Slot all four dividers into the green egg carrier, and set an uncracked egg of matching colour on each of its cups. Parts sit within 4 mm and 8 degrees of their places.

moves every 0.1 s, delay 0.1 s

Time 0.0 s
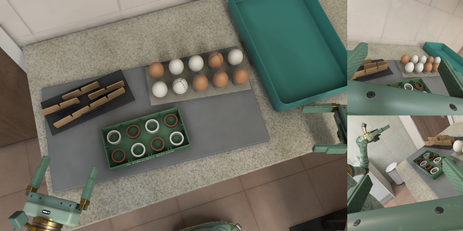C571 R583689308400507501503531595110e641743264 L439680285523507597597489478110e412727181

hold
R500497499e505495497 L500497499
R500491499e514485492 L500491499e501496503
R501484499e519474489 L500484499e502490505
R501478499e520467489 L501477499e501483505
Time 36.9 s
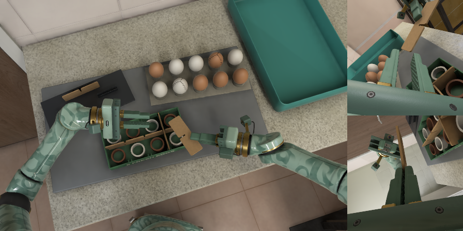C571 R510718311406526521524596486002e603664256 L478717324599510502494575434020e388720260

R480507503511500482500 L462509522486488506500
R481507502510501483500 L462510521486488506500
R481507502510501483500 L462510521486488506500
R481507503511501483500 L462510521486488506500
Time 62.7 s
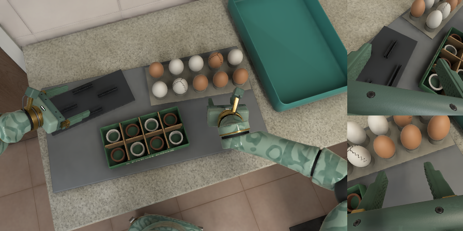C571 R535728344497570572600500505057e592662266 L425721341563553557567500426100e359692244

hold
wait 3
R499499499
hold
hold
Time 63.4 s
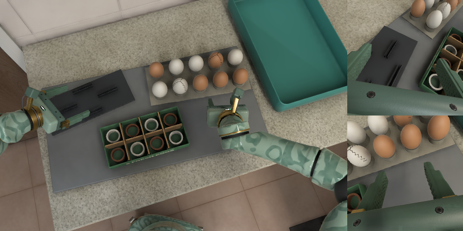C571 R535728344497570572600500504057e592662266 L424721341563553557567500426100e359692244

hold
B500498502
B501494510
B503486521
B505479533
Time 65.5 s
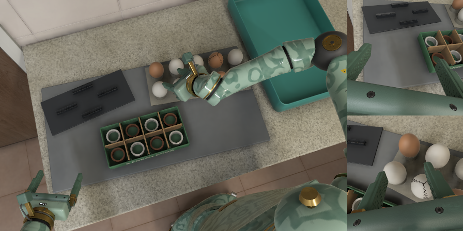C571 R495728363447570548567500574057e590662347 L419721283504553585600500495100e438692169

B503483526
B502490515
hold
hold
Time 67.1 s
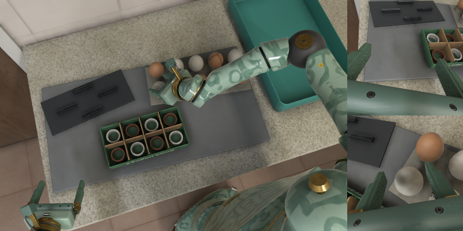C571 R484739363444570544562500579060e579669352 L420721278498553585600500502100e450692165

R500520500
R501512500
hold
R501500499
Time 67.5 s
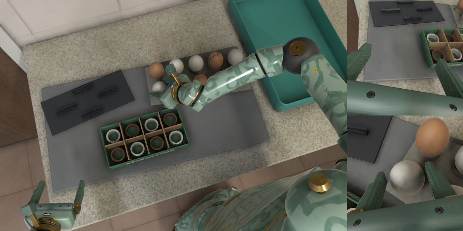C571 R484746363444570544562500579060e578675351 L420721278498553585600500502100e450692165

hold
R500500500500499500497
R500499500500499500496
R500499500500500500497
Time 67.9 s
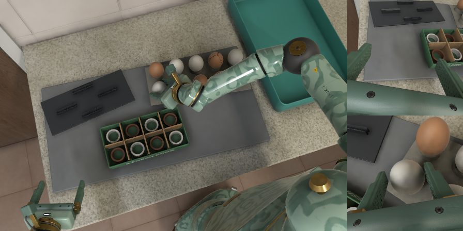C571 R484746363443570544561500579056e578675351 L420721278498553585600500502100e450692165

hold
R500500500500500500497
hold
R500500499500500500497
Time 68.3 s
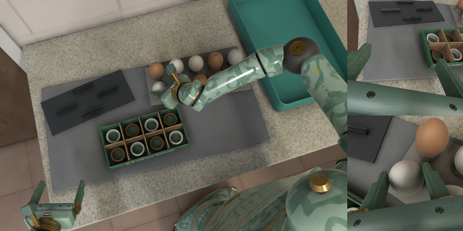C571 R484746363443570544561500579052e578675351 L420721278498553585600500502100e450692165

hold
R500498499
R500490499
R499480499
R495472495500499501500
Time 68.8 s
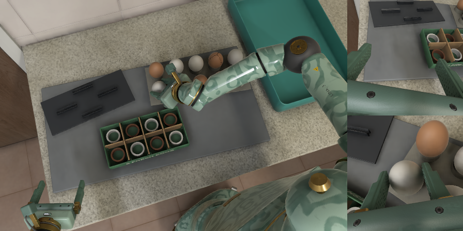C571 R484744363443570544561500579051e578674351 L420721278499553585600500502100e450692165

R489469488500497501500
R477474477500496500500
R467484467500496500500
R462491462501496500500
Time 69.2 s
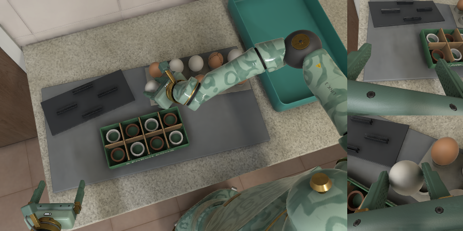C571 R477733356441570541558500582051e575667351 L420721278498553585600500502100e450692165

R462493461501496500500
R463494461500496500500
R462495461500496500500
R463497461500497500500
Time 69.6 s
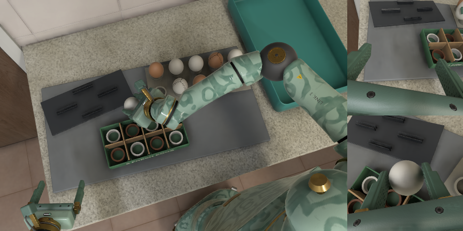C571 R461730340439570538553500585051e560667343 L420721278498553585600500502100e450692165

R463498461500496501500e465503469
R468500467500496501500
R476502475500496501500
R488502486
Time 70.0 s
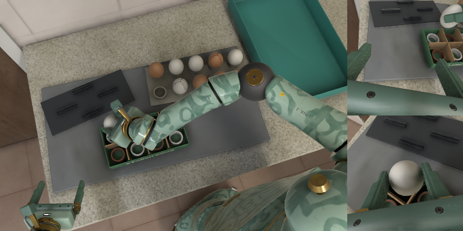C571 R446731324437570535548500588051e545670328 L420721278498553585600500502100e450692165

hold
R500499501
hold
hold
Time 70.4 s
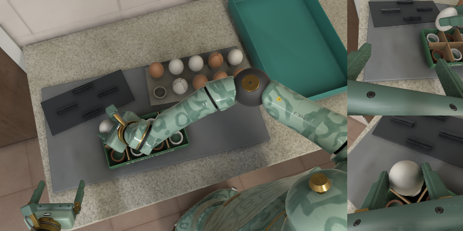C571 R445731323437569534548500588051e544670327 L420721278498553585600500502100e450692165

R500512498
R501525498
R501532498
R501530500
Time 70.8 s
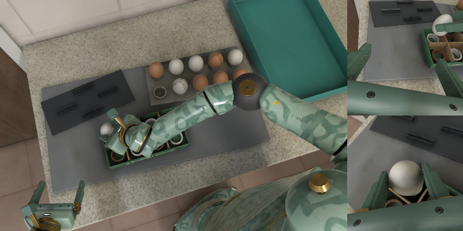C571 R445738322437569534548500588051e544674326 L420721278498553585600500502100e450692165

R500522499
R501513499
hold
hold
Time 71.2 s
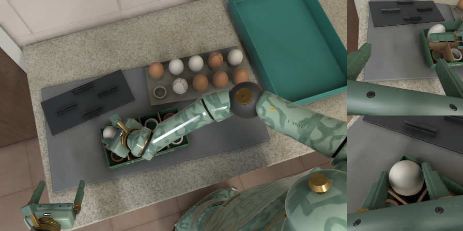C571 R445746322436569535548500588051e543680323 L420721278499553585600500502100e450692165

hold
R500500499500500500507
hold
R500500500
hold
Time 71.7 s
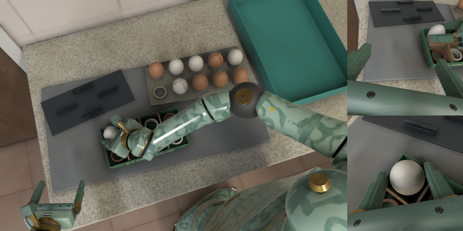C571 R445746322436569534548500588058e543680323 L420721278499553585600500502100e450692165

R500498500
R500491500
R501482500
R507474503
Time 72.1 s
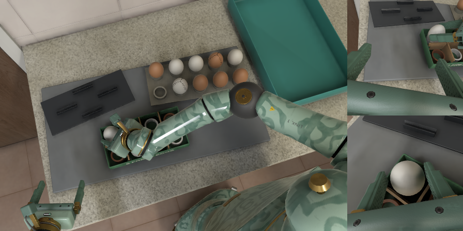C571 R445745322436569534548500588058e543679323 L420721278499553585600500502100e450692165

R515472506500501500500
R529478514
R542487520500502499500e530482534
R550493523500502499500
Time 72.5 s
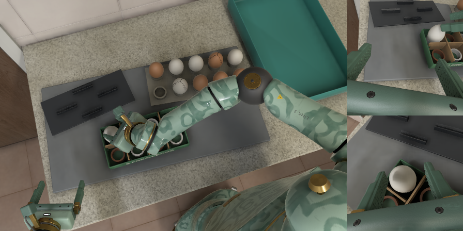C571 R451735325437569535548500587058e548672331 L420721278499553585600500502100e450692165

R551496523499502500500
R551497523499502500500
R551497523500502499500
R551498523500502499500
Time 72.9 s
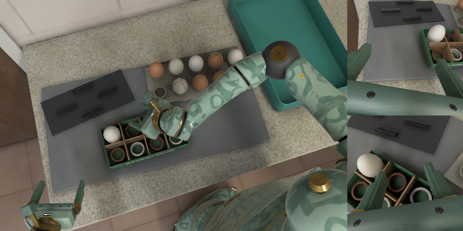C571 R471732334438569536551501586058e565667345 L420721278499553585600500502100e450692165

R551498523500502500500
R551498523500503500500
R551498522
R551499522500502499500
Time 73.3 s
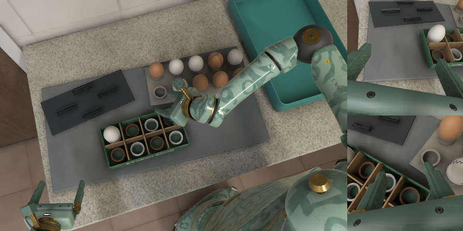C571 R491731344439569538553500585058e584665354 L420721278499553585600500502100e450692165

R551499523500502499500
R551500523500502500500
R550500522500502500500
R551500522500503500500
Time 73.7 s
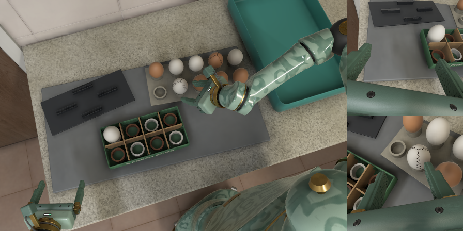C571 R515731355440569540556500583058e612663357 L420721278499553585600500502100e450692165

R550499522e552492490
R550500522500502500500e553493486
R550501522499502499500e555499481
R549503522499502499500e555507476
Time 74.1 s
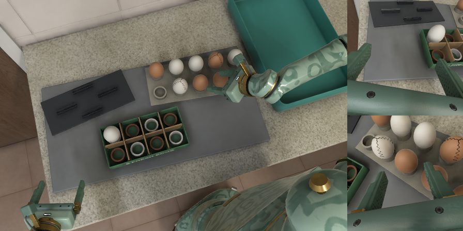C571 R533730363441569542558500582058e629661353 L420721278499553585600500502100e450692165

R548503522500502500500e548505474
R542505519500502500500
R532505514500502500500
R517504508
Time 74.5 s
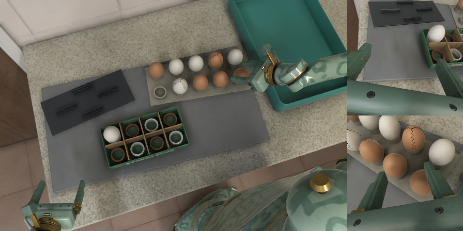C571 R552732372442569543560500580058e649663344 L420721278499553585600500502100e450692165

R506502503
hold
hold
R497508502500501500503
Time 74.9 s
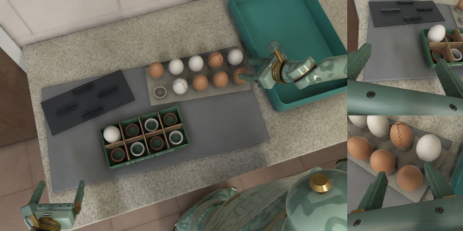C571 R557733374443570544561500579058e653663341 L420721278498553585600500502100e450692165

R495516504
R495520505
R496520503
R498521501
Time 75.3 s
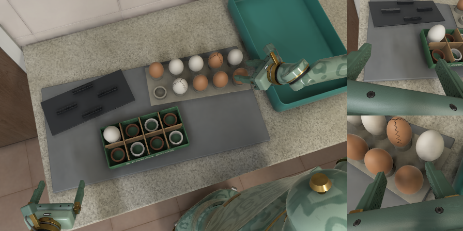C571 R555739376443570544562500579061e649665344 L420721278498553585600500502100e450692165

R500520500
R501512500
R500505500
hold
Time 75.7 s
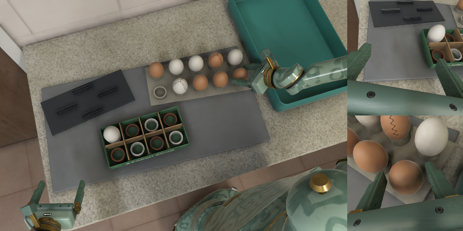C571 R555746376443570544562500579061e646668345 L420721278498553585600500502100e450692165

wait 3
R501499500
R501499501
hold
hold
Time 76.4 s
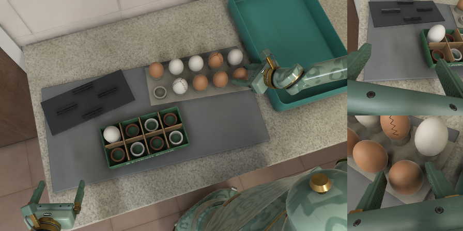C571 R555746376443570544561500579061e646668345 L420721278498553585600500502100e450692165

hold
R500499499
R499499499
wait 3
R501500499500500500497
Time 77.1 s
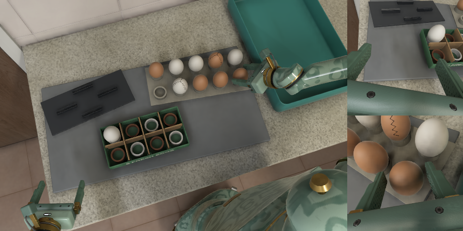C571 R555746376443570544562500579061e646668345 L420721278498553585600500502100e450692165

hold
R500500500500500500497
hold
R500499500500500500497
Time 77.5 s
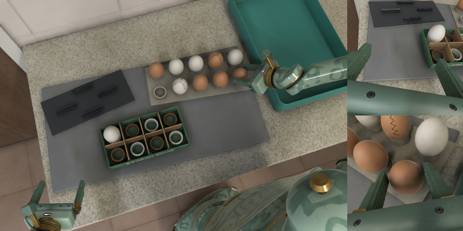C571 R555746376443570544562500579055e646668345 L420721278498553585600500502100e450692165

hold
R500500499500500500497
hold
R500495499
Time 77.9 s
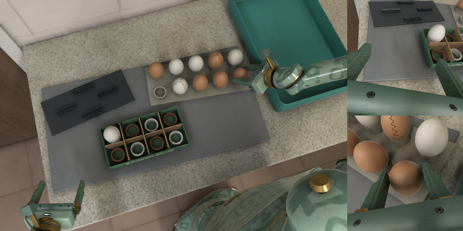C571 R555746376443570544562500579051e646668345 L420721278498553585600500502100e450692165

R500486499
R498474499500499500500
R494464497
R485462493500498500500
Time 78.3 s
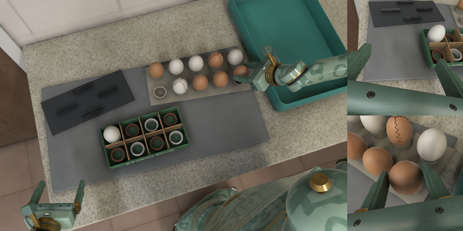C571 R554737375443570544561500579051e648664344 L420721278498553585600500502100e450692165

R471468486
R459476480501498500500
R454483477501497500500
R453487476500497500500
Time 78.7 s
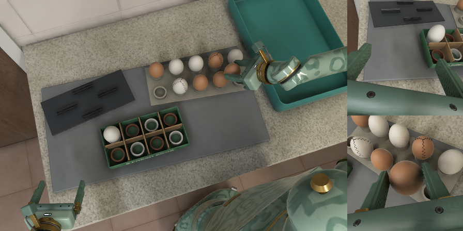C571 R542727369442569543559499581051e642662348 L420721278498553585600500502100e450692165

R453489476
R454492476500498500500
R454493476e448495512
R453494477500498501500e447495508
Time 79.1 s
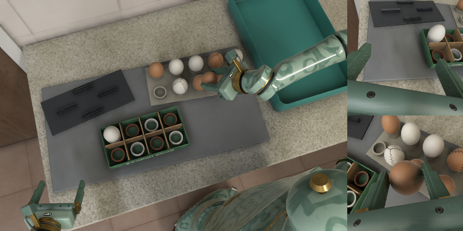C571 R522723359441570540556500583051e623660355 L420721278498553585600500502100e450692165

R452495476500497501500
R453496476500497500500
R453497475
R454498476500498500500
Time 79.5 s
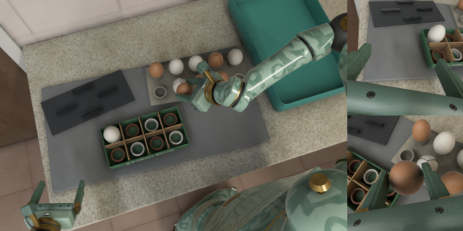C571 R502721349440570538554500584051e600659357 L420721278498553585600500502100e450692165

R453499476500497501500
R453500476501497501500
R454502476
R454504476500498500500
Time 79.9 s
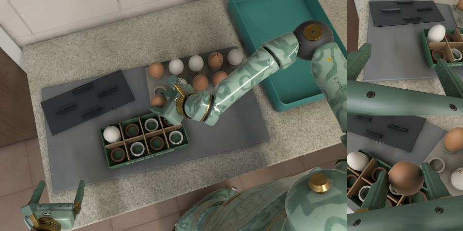C571 R482721339438569537551500586051e579660353 L420721278498553585600500502100e450692165

R454505476500497500500
R458509478
R468513484500498501500
R480512490500498501500
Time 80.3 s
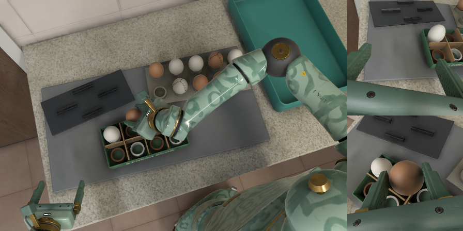C571 R464725329438570535549500587051e561664343 L420721278498553585600500502100e450692165

R493506497
R500501500
hold
hold
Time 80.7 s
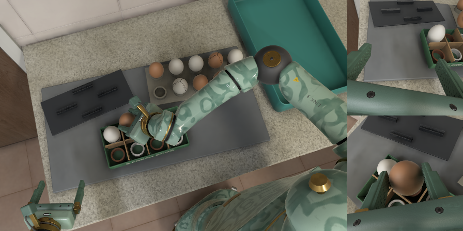C571 R461727327437569534547500588051e557667340 L420721278498553585600500502100e450692165

R500511500
R500522500
R500527500
R501526499
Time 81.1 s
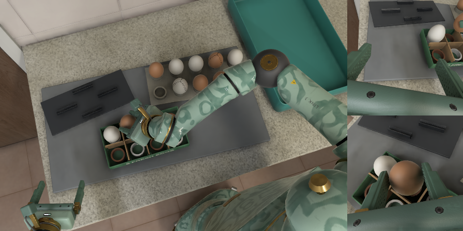C571 R461733328437570534547500588051e556670339 L420721278498553585600500502100e450692165

R501527499
R501526499
R501519500
R501511500
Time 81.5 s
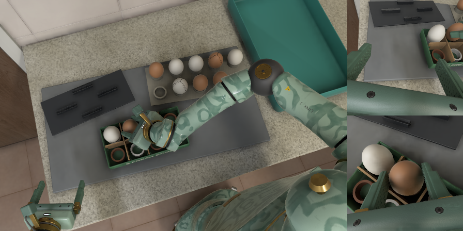C571 R461744327437570534547500588051e556677337 L420721278498553585600500502100e450692165

R500504500
hold
hold
hold
R500501500500500500507
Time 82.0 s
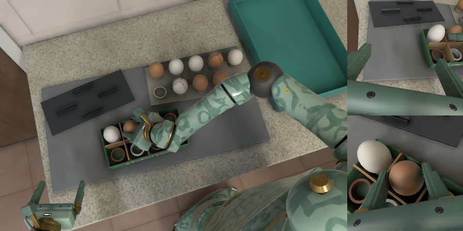C571 R461746328437569534547500588051e556679337 L420721278498553585600500502100e450692165

hold
hold
hold
R501495499
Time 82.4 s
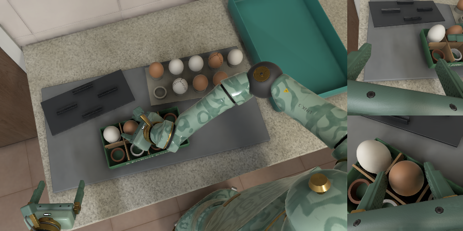C571 R460746328437569534547500588058e556679336 L420721278499553585600500502100e450692165

R501487500
R503478502
R508471505
R520473511500502500500
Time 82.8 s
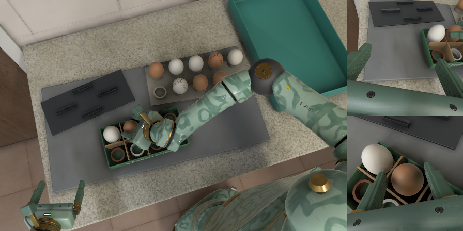C571 R461741328436569534547500588058e556676338 L420721278499553585600500502100e450692165

R535481519500503500500e529481523
R545490525500503499500
R549494528500503499500
R549496527500503500500
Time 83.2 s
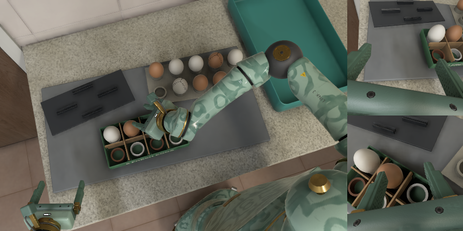C571 R473733335438569536550500587058e567669347 L420721278499553585600500502100e450692165

R550496527500503500500
R550497527
R549498526500503500500
R549499527500503500500
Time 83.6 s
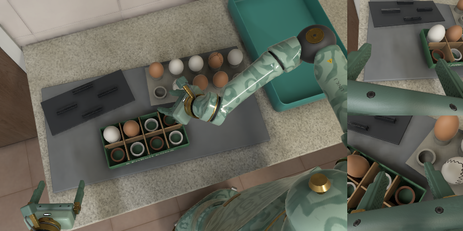C571 R493731346439569538553500585058e587666355 L420721278499553585600500502100e450692165

R549499526499503499500
R549499526500503499500
R548500526500503500500
R548501526500503500500
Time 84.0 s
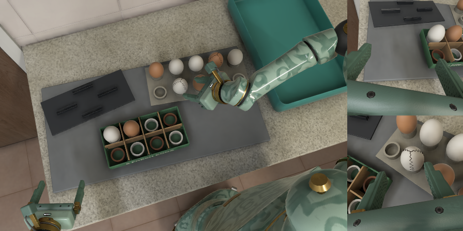C571 R514731357441570541556500583058e609664357 L420721278499553585600500502100e450692165

R548502526500503500500
R544504524500503500500
R536506520500503500500
R523506513
